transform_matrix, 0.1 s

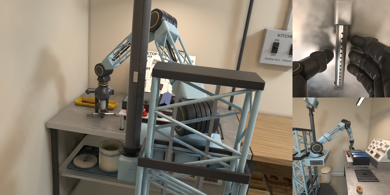R 602 521 25, 5 3 -100, 92 38 6, 27, tips 0 -26 175, 30 24 179, 0 24 178, -30 24 178. Base. Camera -841 68 671, 94 12 -33, 16 -98 8
matrix: -0.378 0.925 0.049 0.602 0.926 0.377 0.031 0.521 0.010 0.057 -0.998 0.025; gripper: 0.027; thumb: 0.000 -0.026 0.175; index: 0.030 0.024 0.179; middle: 0.000 0.024 0.178; ring: -0.030 0.024 0.178
base: 0.000 0.000 0.000

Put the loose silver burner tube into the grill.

matrix: -0.378 0.924 0.051 0.602 0.926 0.377 0.032 0.521 0.010 0.059 -0.998 0.025; gripper: 0.019; thumb: 0.000 -0.022 0.176; index: 0.030 0.018 0.179; middle: 0.000 0.019 0.178; ring: -0.030 0.019 0.178
